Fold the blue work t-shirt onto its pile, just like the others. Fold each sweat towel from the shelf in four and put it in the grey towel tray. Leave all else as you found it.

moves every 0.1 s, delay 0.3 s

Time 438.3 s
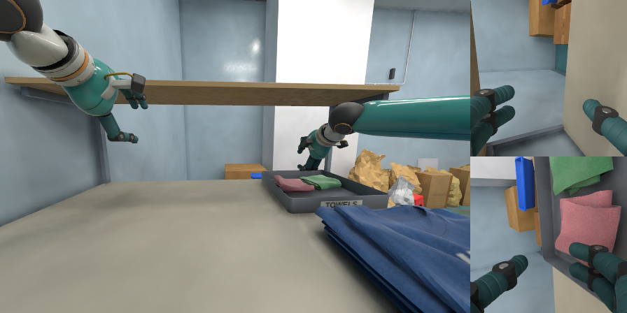C509 R557524391495553585503585447042t500470645i512529647m488529647e609495284 L441495343498541591503591459070t500544645i512457647m488457646e389516262 E494509

R500505499499500500500
R500506499498500500500
R500505499498500500500
R500505499498500500500
R500506499498500500500
R499506499498500500500
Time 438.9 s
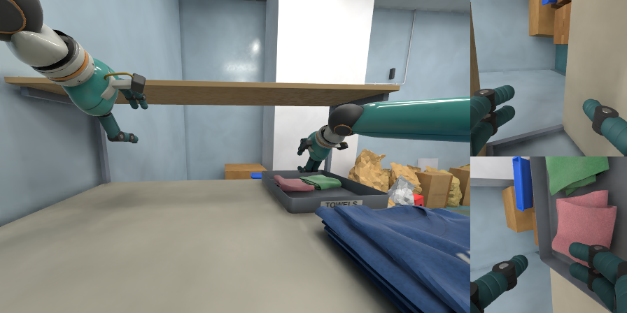C509 R558524391494555584503584445042t500470645i512529647m488529647e611493285 L442492343497541591503591459070t500544645i512457647m488457646e392513261 E494509

R500506499498500500500
R500505499498500500500
R500505499498500500500
R499506499498500500500
R500506499498500500500
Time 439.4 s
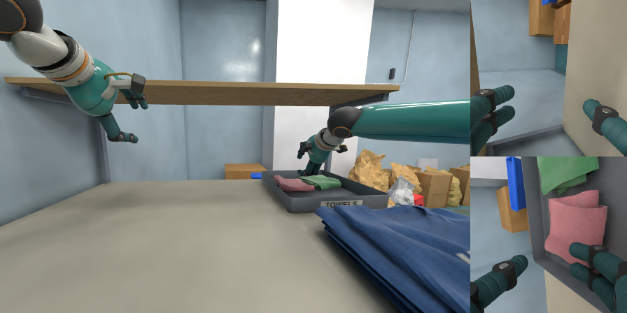C509 R558527390495557582503582443042t500470645i512529647m488529647e610493285 L442492343497541591503591459070t500544645i512457647m488457646e392513261 E494509

R500505499498500500500
R500505499498500500500
R500506500498500500500
R500506500498500499500
R500505500
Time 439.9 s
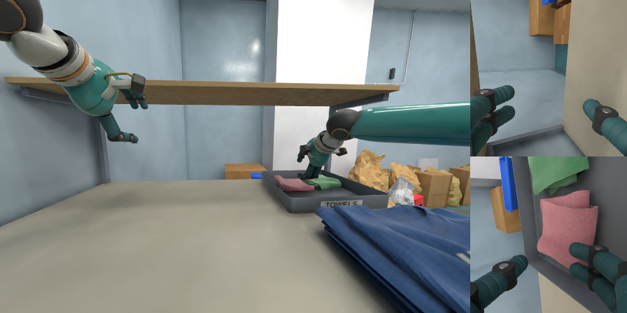C509 R558530390495560579503580440042t500470645i512529647m488529647e610494285 L442492343497541591503591459070t500544645i512457647m488457646e392513261 E494509

R500505500498499500500
R500506500
R500505500498500500500
R500506499
R500505500498500500500
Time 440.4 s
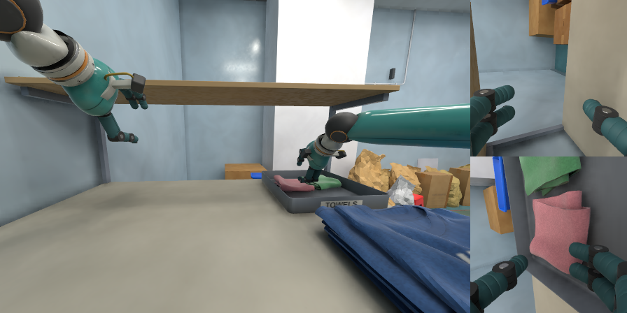C509 R558533390494563577504577437042t500470645i512529647m488529647e609494286 L442492343497541591503591459070t500544645i512457647m488457646e392513261 E494509

R500507500498500500500
R499506500498500500500
R499506500498500500500
R500505500
R501505500499500500500
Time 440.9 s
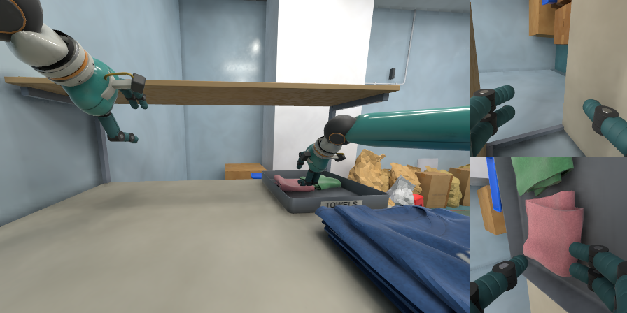C509 R557539389495566575504575434042t500470645i512529647m488529647e606498285 L441495343498541591503591459070t500544645i512457647m488457646e389516262 E494509

R501506500
R500506501499500500500
R500506501
R500505501
R500506500499500500500
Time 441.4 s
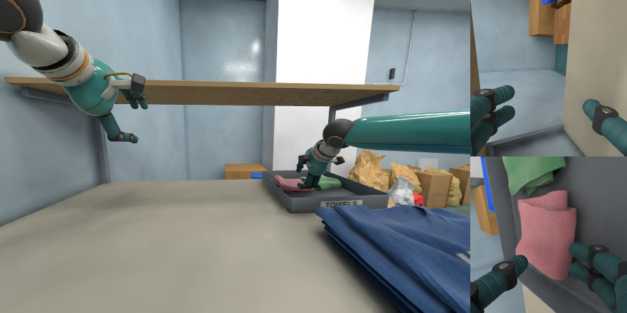C509 R557542389495567574504574433042t500470645i512529647m488529647e605498286 L441495343498541591503591459070t500544645i512457647m488457646e389516262 E494509

R500506500
R500505501
R500506501
R500506502499500500500
R500505503
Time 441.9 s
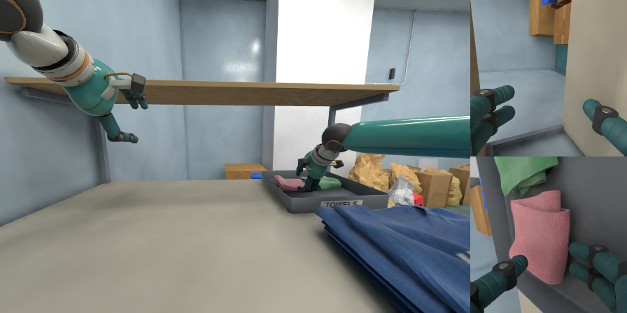C509 R558543390494568573504573432042t500470645i512529647m488529647e606497287 L442492343497541591503591459070t500544645i512457647m488457646e392513261 E494509

R500503504
R499503504
R499502505499500500500
R499502505
R500501505
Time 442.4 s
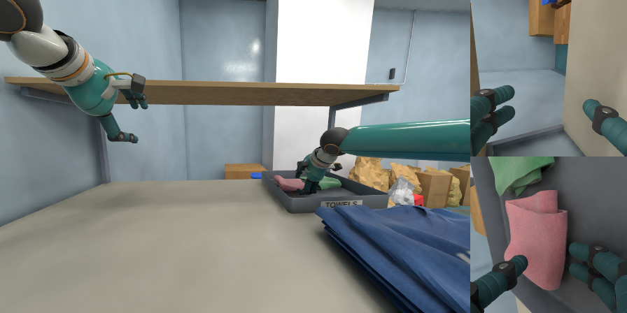C509 R558545392495569572504572431042t500470645i512529647m488529647e604498288 L442492343497541591503591459070t500544645i512457647m488457646e392513261 E494509

R500500505
R500500506
R500500506
R499500506
R500500506
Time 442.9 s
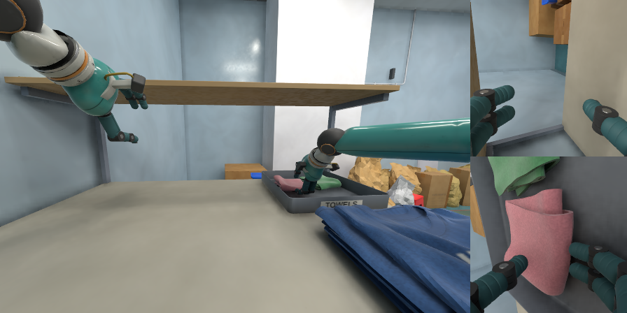C509 R558545395495570572505572431042t500470645i512529647m488529647e602498290 L442492343497541591503591459070t500544645i512457647m488457646e392513261 E494509

R500500505
R500500505
R499500506
R499500506
R500500506
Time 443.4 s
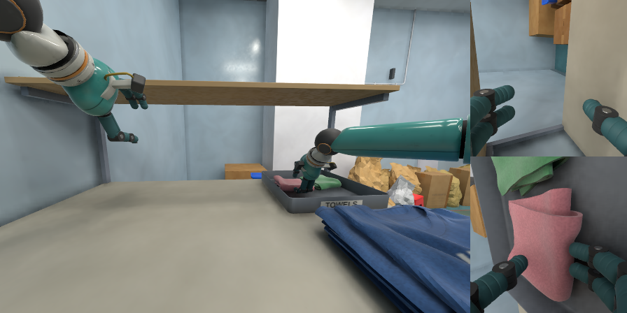C509 R558545398494570572505572431042t500470645i512529647m488529647e599497291 L442492343497541591503591459070t500544645i512457647m488457646e392513261 E494509

R501501505
R500500505
R499500506
R499500506
R500501506
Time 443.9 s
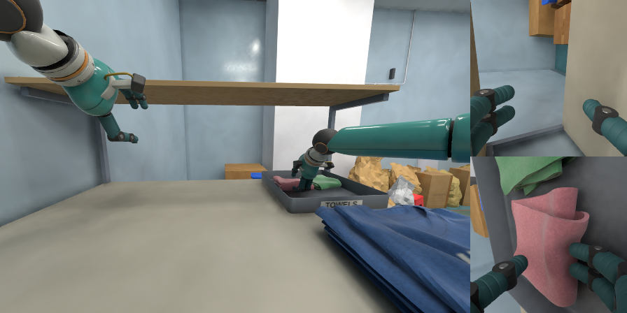C509 R558545401495570572505572431042t500470645i512529647m488529647e597497293 L442492343497541591503591459070t500544645i512457647m488457646e392513261 E494509

R500500506
R500500506
R499500504
R499500502
hold
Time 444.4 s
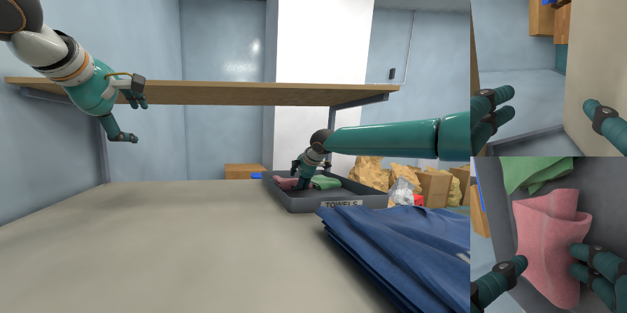C509 R557545404495570572505572431042t500470645i512529647m488529647e593497295 L442492343497541591503591459070t500544645i512457647m488457646e392513261 E494509

hold
R502499495
R502498488
R502495484501501499500
R501491482
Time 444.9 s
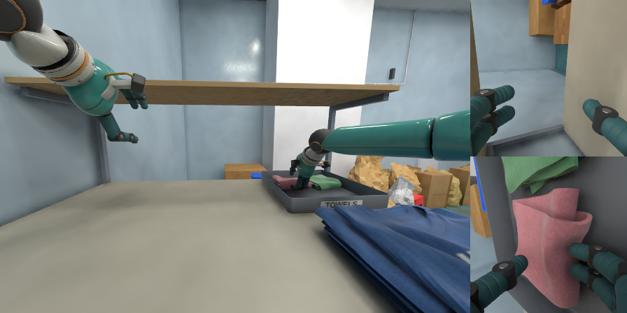C509 R557545404495570572505572431042t500470645i512529647m488529647e594497295 L442492343497541591503591459070t500544645i512457647m488457646e392513261 E494509

R500486482501500500500
R500480485502500501500
R499478487502500501500
R498479489502501502500
R497481491502503504500
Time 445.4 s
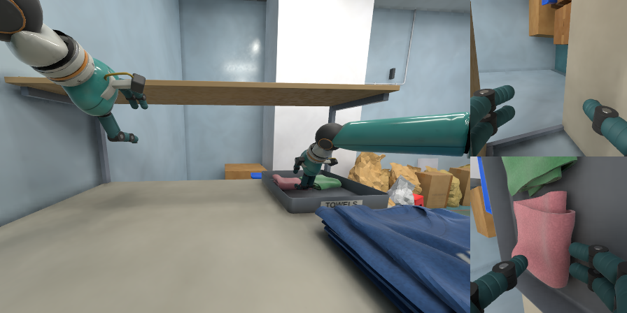C509 R558538394495567574504574433042t500470645i512529647m488529647e603495290 L442492343497541591503591459070t500544645i512457647m488457646e392513261 E494509

R497483492502505506500
R497483492502506507500
R496484492502506507500
R495486494502506507500
R495487495502506507500
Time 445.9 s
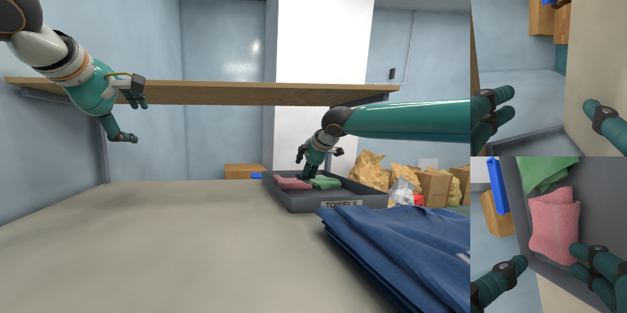C509 R557528389495564576494576436042t500470645i512529647m488529647e608493287 L442492343497541591503591459070t500544645i512457647m488457646e392513261 E494509

R495490497501505506500
R496493498501503504500
hold
hold
hold
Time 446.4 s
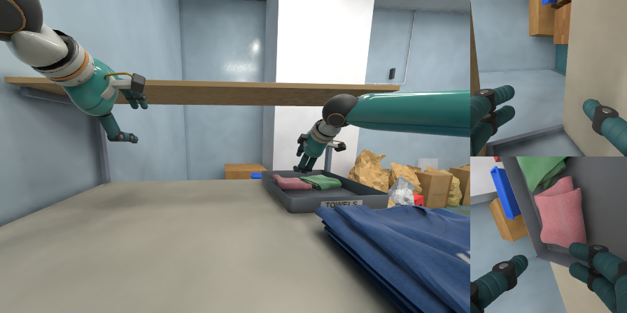C509 R553525386496562579479576439042t500470645i512529647m488529647e607496286 L441495343498541591503591459070t500544645i512457647m488457646e389516262 E494509

R500499500500502503500t500492500i500509500m500508500 L499500503t500505500i500495500m500495500
R500497499500505506500t500483500i500517500m500517500 L498501507501501500500
R500496498499507509500t500482500i500518500m500518500 L497501511502502500500
R500495497499508511500t500488500 L496501513502502499500i500498500m500498500
R500494497499510512500 L495501515502502499500
R500493497499511514500 L495501517503502499500
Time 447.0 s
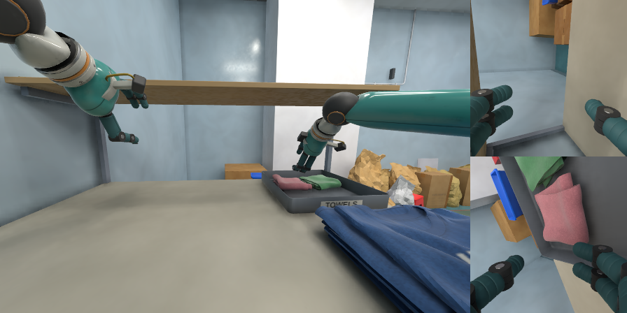C509 R554521387495561579471575440063t500459646i512539647m488539647e609494286 L442492345498540592502592460078t500548645i512454647m488454647e391514261 E494509

R500492497499511515500 L494501519503502499500
R500493496499512515500 L494502518502502499500
R500493496499512515500 L495502518502503500500
R500493496500512515500 L495502518503503500500
R500493497500512515500 L494501518503502500500
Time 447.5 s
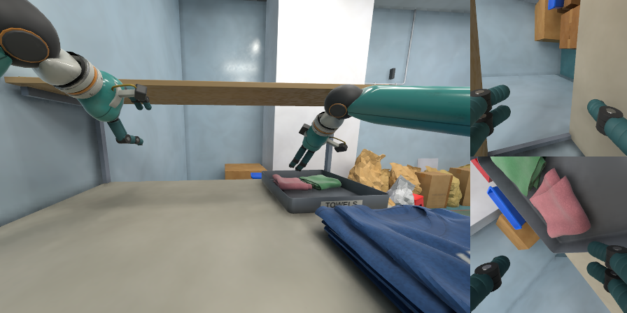C509 R554517385495562578439560448080t500451646i512548647m488548647e608496286 L439493355502536593503593464079t500549645i512453647m488452647e391514260 E494509

R500493497499511515500 L494502518503502500500
R501492496499511515500 L495501518503503500500
R500493496499512514500 L495502518503503501500
R500493497499512514500 L494501518503503501500
R500493497499511515500 L494501518502503501500
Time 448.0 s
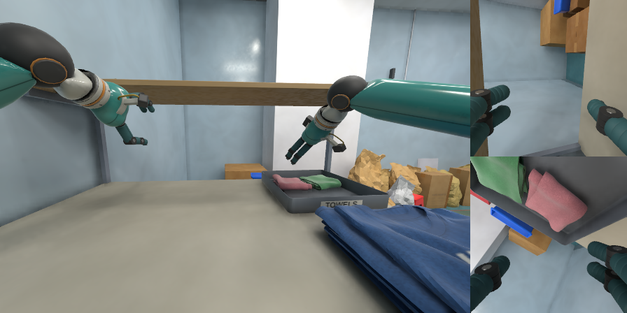C509 R554513383494561579415539464080t500451646i512548647m488548647e608499285 L436494365507531595501595469079t500549645i512453647m488452647e391514260 E494509

R500493496499511515500e494510499 L494501518502503501500
R500493496499512515500e493510500 L494501518503503501500
R500494497499511513500 L494502516503502501500
R500495497499509511500 L495501514502502501500
R500495498500507509500 L497500511502502501500
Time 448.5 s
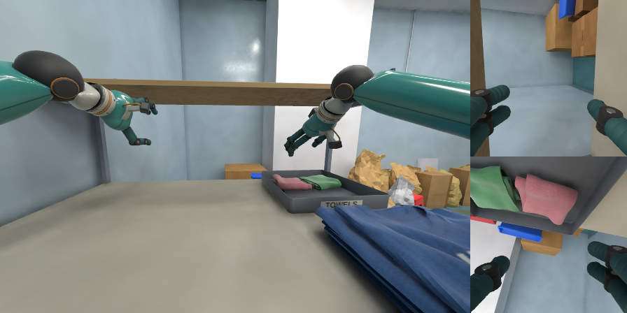C509 R553512380495562578403515482080t500451646i512548647m488548647e603506284 L432497374512527595498596473079t500549645i512453647m488452647e389515262 E494509

R500497499500505507500 L498500508
R500498499500503504500 L499501504
hold
hold
hold
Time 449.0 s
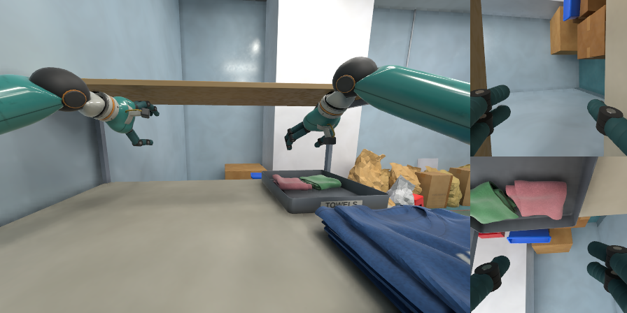C509 R553510379495562579400497496080t500451646i512548647m488548647e601508284 L430497380514524596495597476079t500549645i512453647m488452647e389514264 E494509

Le503504500
Le513514501
Le523523502
Le528525503
L500500501e530523504
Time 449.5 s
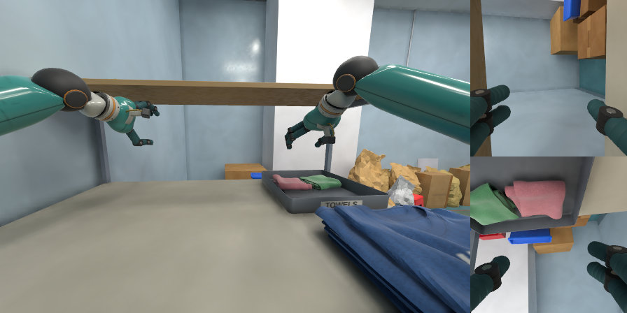C509 R553510379495562579400497496080t500451646i512548647m488548647e601508284 L430497380514524596495597476079t500549645i512453647m488452647e392516264 E494509

Le533521504
Le535519504
Le536516504
Le537513505
Le532509505
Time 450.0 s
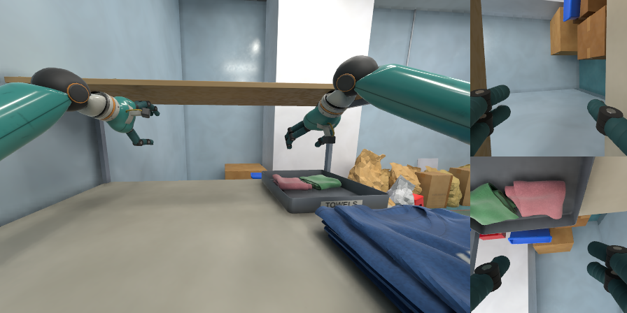C509 R555507380494562579400497496080t500451646i512548647m488548647e603505285 L431494380514524596496597476079t500549645i512453647m488452647e410525266 E494509

L500501500
hold
hold
hold
hold
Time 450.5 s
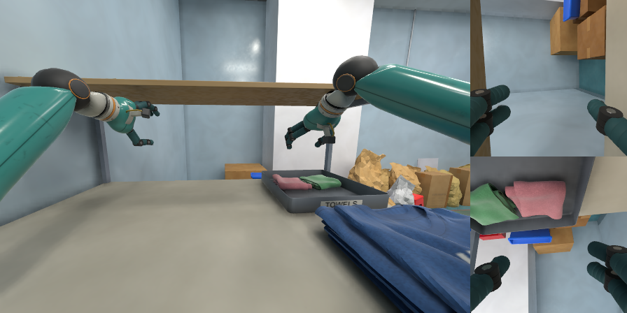C509 R555507380494562579400497496080t500451646i512548647m488548647e603506285 L431495380514524596495597476079t500549645i512453647m488452647e422529267 E494509

B498502504
B494508515
B488516530
B483523543
B480528551
B478529555
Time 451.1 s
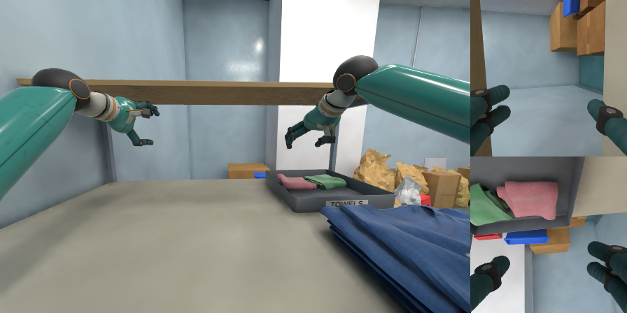C509 R543508378492562578400496493080t500451646i512548647m488548647e596506284 L419495375511524596496597476079t500549645i512453647m488452647e415530264 E494509

R500500500 B479527551
B483523544
B488516531
B494508516
hold
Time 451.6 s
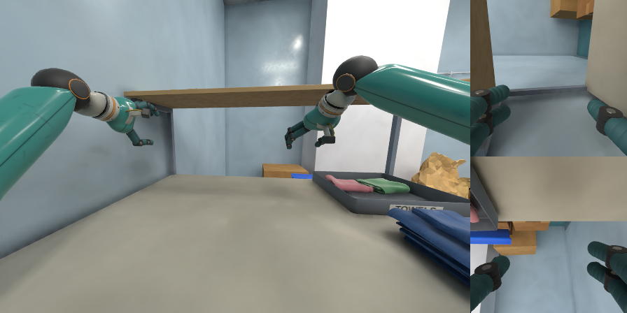C509 R550508380493562579400497493080t500451646i512548647m488548647e601507287 L426496378511524596496597476079t500549645i512453647m488452647e420530265 E494509

hold
hold
hold
hold
hold
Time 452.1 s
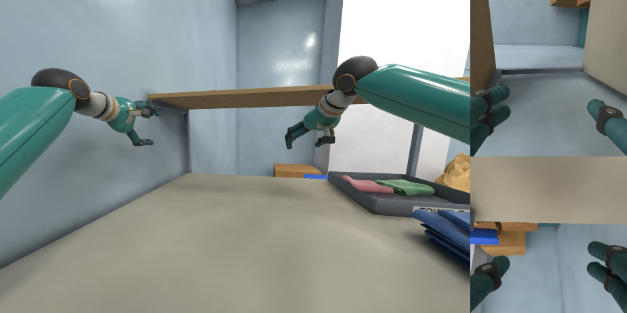C508 R553510382495562579400497496080t500451646i512548647m488548647e602508287 L430497383514524596495597476079t500549645i512453647m488452647e420532270 E494509

L500500500
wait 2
R498500499500502502500 L500499500
R496500498501503505500 L500497500
R494500497501505506500 L499495500
R493500496502506507500 L499494499
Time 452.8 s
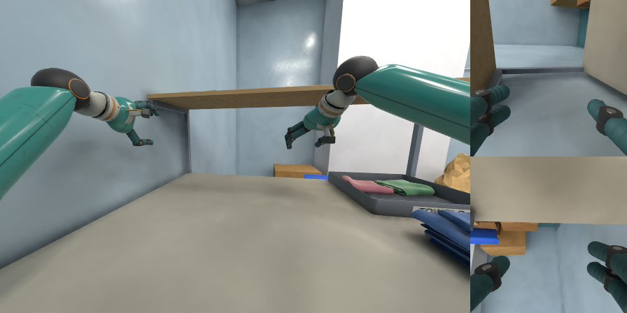C508 R553509382495561579400496497080t500451646i512548647m488548647e601509287 L429497382514524596496597476079t500549645i512453647m488452647e420531270 E494509

R490499496502507510500 L499494499501500500500
R489498495502508511500 L499493500
R486498495502510512500 L499492500
R483498494503511514500 L499491499
R481497494503511514500 L498491499501500500500
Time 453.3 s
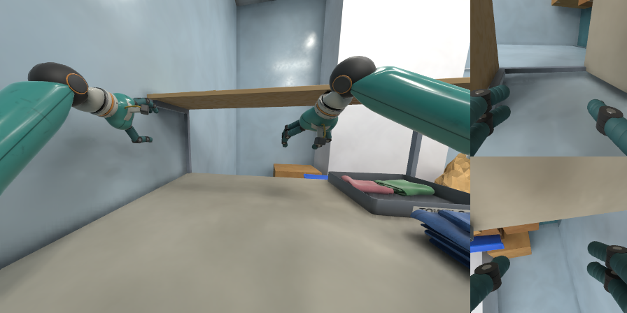C508 R548509380494558581402480508080t500451646i512548647m488548647e598513287 L429494382514524596496597477079t500549645i512453647m488452647e420530270 E494509

R480496494503511514500 L498491499
R478495495503510514500 L499491499
R478495495503510514500 L499491499
R477494495503511514500 L498491500501500500500
R476494495502511513500 L498491500
